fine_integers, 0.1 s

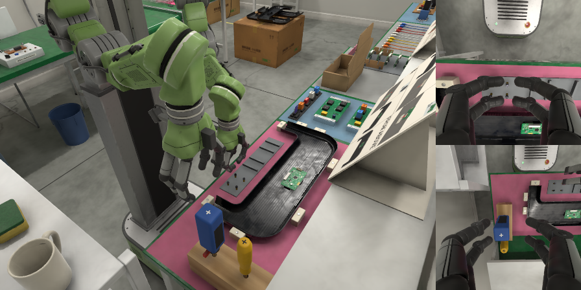R 497 -288 1058, 0 0 -100, -1 100 0, 60, tips 18 -38 147, 18 38 147, -18 38 147, -18 -38 147. L 380 -26 832, 0 1 -100, -1 100 1, 14, tips 18 16 131, 18 -14 130, -18 -14 131, -18 14 130. Base. Camera 798 -567 1477, -50 58 -64, 79 61 -7
49657,-28779,105847,128,-31398,-28,5979,1842,-3811,14663,1842,3768,14673,-1842,3768,14673,-1842,-3768,14673,38013,-2562,83209,-118,31382,116,1442,1842,1613,13057,1842,-1430,13021,-1842,-1423,13077,-1842,1435,13043,0,0,0

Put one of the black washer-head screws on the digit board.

49674,-28757,105843,128,-31407,-25,6017,1842,-3815,14664,1842,3756,14681,-1842,3757,14681,-1842,-3756,14681,37787,-2660,81971,-124,31410,64,1191,1842,1657,12971,1842,-1264,12976,-1842,-1184,12970,-1842,1191,12946,11,-1,-1
